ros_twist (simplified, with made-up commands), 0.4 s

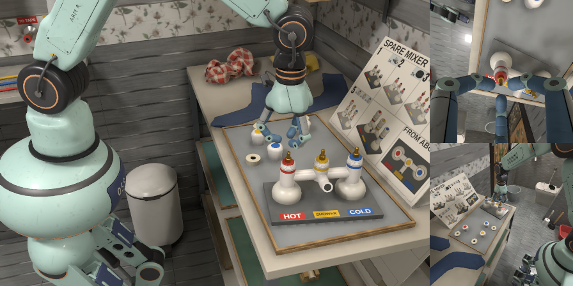R 490 -87 173, 0 0 -100, 100 -4 0, 22, tips 0 -19 133, 17 9 133, -17 10 132. Base. Camera 366 -806 645, -4 84 -54, 100 1 -6

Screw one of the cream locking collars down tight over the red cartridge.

twist: {linear: {x: -0.001, y: 0.002, z: 0.003}, angular: {x: 0.00, y: 0.00, z: 0.00}}
gripper: {position: 0.030}
thumb: {thumb_x: 0.000, thumb_y: -0.020, thumb_z: 0.015}
index: {index_x: 0.015, index_y: 0.010, index_z: 0.015}
middle: {middle_x: -0.016, middle_y: 0.011, middle_z: 0.014}
cmd_vel: {linear: {x: 0.000, y: 0.000}, angular: {z: 0.000}}
